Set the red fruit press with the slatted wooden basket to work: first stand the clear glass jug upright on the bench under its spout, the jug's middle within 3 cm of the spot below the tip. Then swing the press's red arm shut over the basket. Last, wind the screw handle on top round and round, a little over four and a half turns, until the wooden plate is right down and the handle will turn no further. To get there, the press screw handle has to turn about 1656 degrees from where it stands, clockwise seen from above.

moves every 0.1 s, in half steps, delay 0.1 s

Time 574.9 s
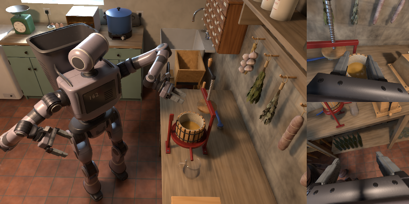C541 R401726428575566508502509400094e314740444 L548702493589533470468500405046e521675577

L540508590504508511500
L540508588504510511500
L544510589506510511500
L549508588506508511500
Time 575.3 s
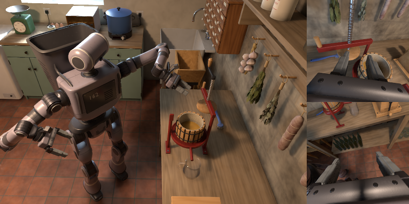C541 R401726428575566508502509400094e314740444 L558704515583542464460500408046e521687603

L551508585504508511500
L552510581504510509500
L557510576506510510500
L559508568505510507500
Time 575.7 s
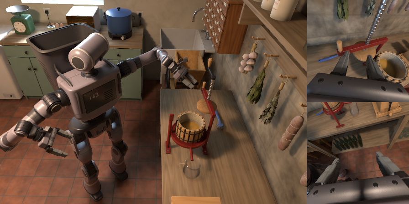C541 R401726428575566508502509400094e314740444 L570706533577550460454500411046e515702620

L548506551503508505500
L531504535503506505500
L515502517
hold
